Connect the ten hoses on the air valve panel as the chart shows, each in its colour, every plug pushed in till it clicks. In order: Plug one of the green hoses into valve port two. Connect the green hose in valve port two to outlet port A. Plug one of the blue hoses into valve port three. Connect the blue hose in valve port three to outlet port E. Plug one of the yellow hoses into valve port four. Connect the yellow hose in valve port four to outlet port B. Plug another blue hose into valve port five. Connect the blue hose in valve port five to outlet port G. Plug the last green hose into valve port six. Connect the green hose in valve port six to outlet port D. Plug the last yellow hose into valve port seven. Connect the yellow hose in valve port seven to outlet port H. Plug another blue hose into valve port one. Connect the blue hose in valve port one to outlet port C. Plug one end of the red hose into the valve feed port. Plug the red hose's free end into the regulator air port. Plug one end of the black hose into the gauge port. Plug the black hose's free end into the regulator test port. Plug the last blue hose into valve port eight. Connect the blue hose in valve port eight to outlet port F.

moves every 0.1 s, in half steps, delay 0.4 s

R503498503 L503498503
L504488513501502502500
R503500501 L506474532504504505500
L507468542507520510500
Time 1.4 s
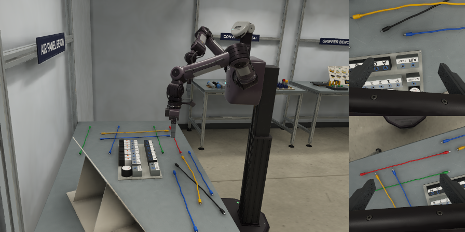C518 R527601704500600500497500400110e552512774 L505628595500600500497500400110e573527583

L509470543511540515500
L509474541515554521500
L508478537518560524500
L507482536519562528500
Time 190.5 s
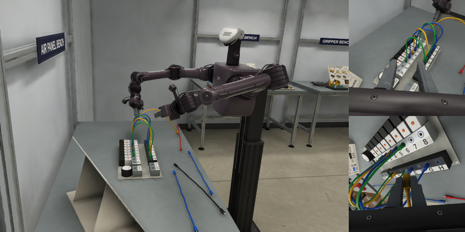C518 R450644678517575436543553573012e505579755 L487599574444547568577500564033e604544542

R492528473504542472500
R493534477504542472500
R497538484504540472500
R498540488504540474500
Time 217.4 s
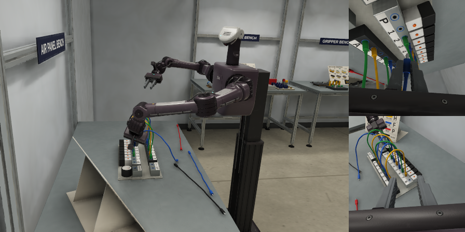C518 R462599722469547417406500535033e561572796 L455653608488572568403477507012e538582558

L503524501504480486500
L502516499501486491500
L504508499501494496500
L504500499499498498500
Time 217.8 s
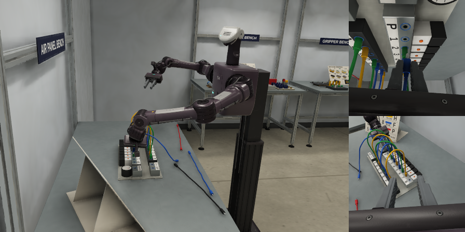C518 R462599722469547417406500535033e561572796 L454662610484572568402496481012e538589559

hold
L502498499
hold
hold
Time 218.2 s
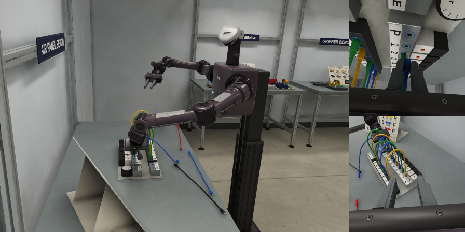C518 R462599722469547417406500535033e561572796 L454664610483572567403501475012e538590560

hold
hold
hold
hold
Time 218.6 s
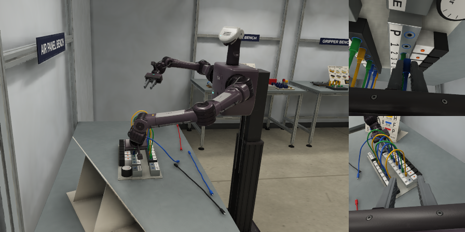C518 R462599722469547417406500535033e561572796 L453664610483573567403501475012e538590560

hold
hold
hold
hold
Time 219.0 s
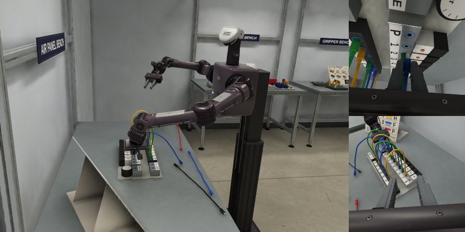C518 R462599722469547417406500535033e561572796 L453664610483573567403501475012e538590560

hold
hold
hold
hold
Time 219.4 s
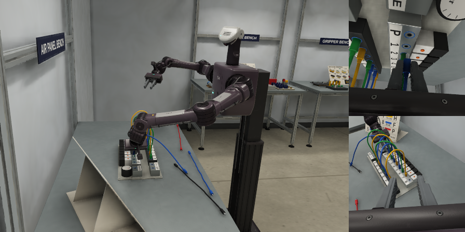C518 R462599722469547417406500535033e561572796 L453664610483573567403501475012e538590560

hold
hold
hold
hold
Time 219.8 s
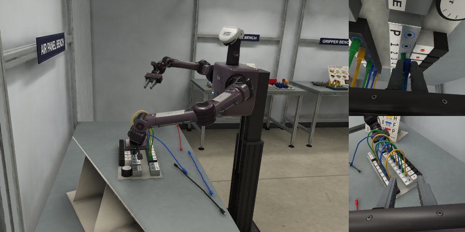C518 R462599722469547417406500535033e561572796 L453664610483573567403501475012e538590560

hold
hold
hold
L504500499
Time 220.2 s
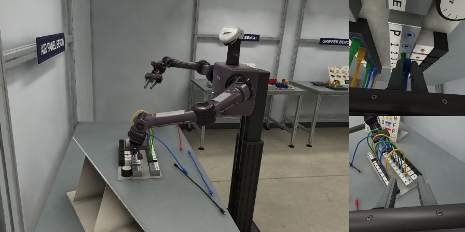C518 R462599722469547417406500535033e561572796 L453664610483573567403501475012e538590560

L504504501
L507506502
L507508502
L505508503502500499500
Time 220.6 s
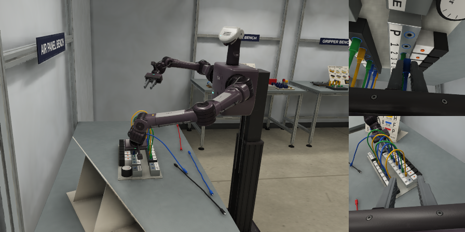C518 R462599722469547417406500535033e561572796 L453664610483573567403501475012e538590560

L504508501
L504508501
L504508499
L504508499
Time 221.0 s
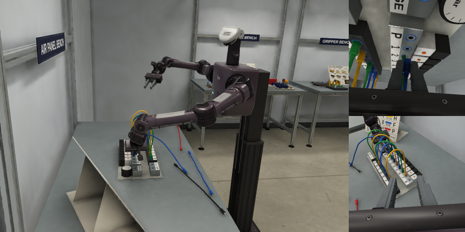C518 R462599722469547417406500535033e561572796 L454666610483572567403501475012e538591560

L502506499
L503508501
L503508501
L503510501
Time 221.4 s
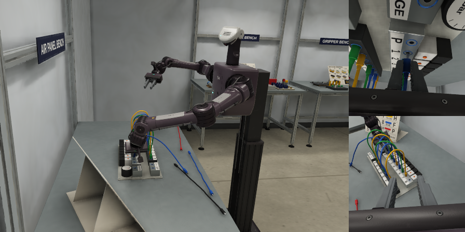C518 R462599722469547417406500535033e561572796 L454668610483572567403501475012e538592561

L503514501
L503514501
L503516501
L503520501
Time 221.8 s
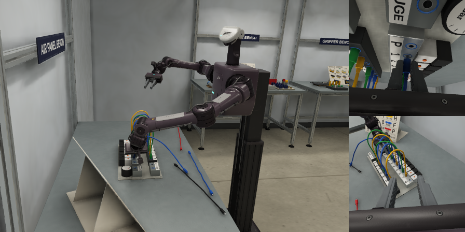C518 R462599722469547417406500535033e560572796 L454670610483572567403501475012e538593561

L503522501497500499500
L503520501
L503524501
hold
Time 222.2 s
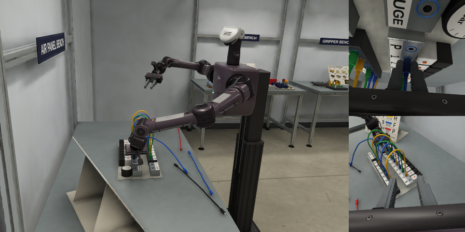C518 R462599722469547417406500535033e560572796 L454671610483572568403501475012e537594562

L503520501
L504514501
L504510501
L504506501
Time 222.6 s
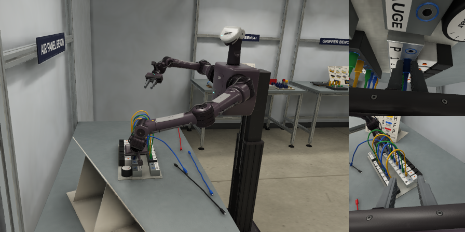C518 R462599722469547417406500535033e560572796 L454671610483571568403501475012e537594563

hold
hold
hold
hold
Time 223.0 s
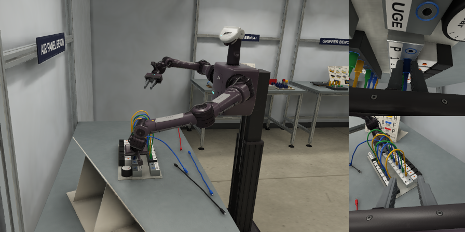C518 R462599722469547417406500535033e560572796 L454671610484572568403501475012e537594562

hold
hold
hold
hold
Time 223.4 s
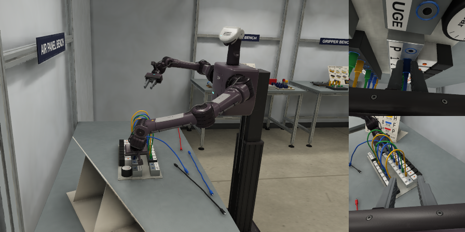C518 R462599722469547417406500535033e560572796 L454671610484572568403501475012e537594562

hold
hold
hold
hold
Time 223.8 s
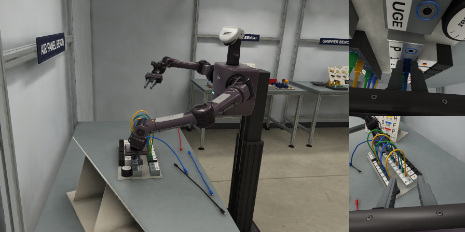C518 R462599722469547417406500535033e560572796 L454671610483572568403501475012e537594562

hold
hold
hold
hold
